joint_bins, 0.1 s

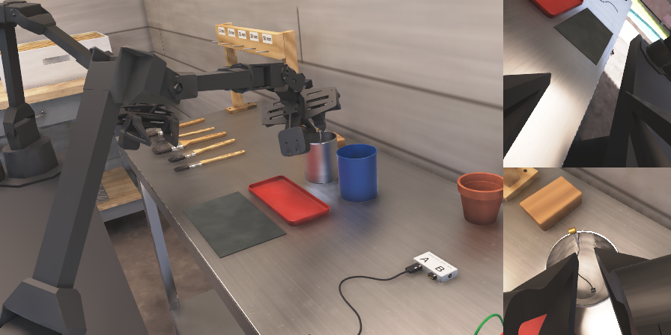R joints 33 37 65 -3 35 164, 617 -114 108, 59 35 -72, 69 -69 23, 16. L joints 34 11 124 95 45 77, 344 106 91, 6 -89 -45, -90 -25 37, 66. Camera 135 -925 436, 35 86 -39, 90 -42 -13

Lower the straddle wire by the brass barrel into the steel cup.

128 128 129 128 128 129 62 128 128 128 128 128 128 255
